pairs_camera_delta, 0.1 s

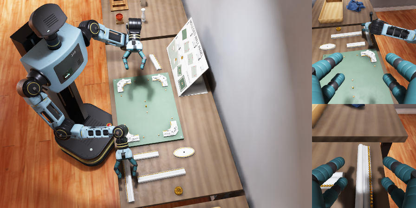R -149 359 1426, 14 99 3, -98 15 -10, 56, tips 19 -36 131, 19 36 131, -19 36 131, -19 -35 132. L -113 -196 1457, -1 100 0, -100 -1 -1, 63, tips 19 40 131, 19 -39 131, -19 -39 131, -19 39 131. Base. Camera 1486, 1 -53 -85

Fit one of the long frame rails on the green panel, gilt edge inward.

R: position x=+0 y=+11 z=+18 grip=+1 thumb thumb_x=+0 thumb_y=-1 thumb_z=+0 index index_x=+0 index_y=+2 index_z=+0 middle middle_x=+0 middle_y=+2 middle_z=+0 ring ring_x=+0 ring_y=-2 ring_z=+0 | L: grip=-1 thumb thumb_x=+0 thumb_y=+0 thumb_z=+0 index index_x=+0 index_y=+0 index_z=+0 middle middle_x=+0 middle_y=+0 middle_z=+0 ring ring_x=+0 ring_y=+1 ring_z=+0 | base forward=+0 left=+0 turn_left=+0.0
